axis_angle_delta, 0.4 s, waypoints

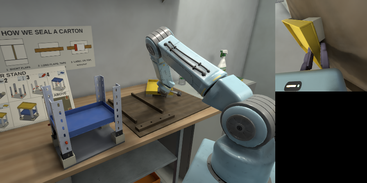R 530 -482 28, 34 -66 -67, -30 60 -74, 19. Base. Camera 90 480 480, 52 -77 -38, -83 -56 -1

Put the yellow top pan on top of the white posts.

position: 1.5 4.0 -0.1; rotation: 0.01 0.00 -1.00 11.0; gripper: 0.0
base: 0.0 0.0 0.0
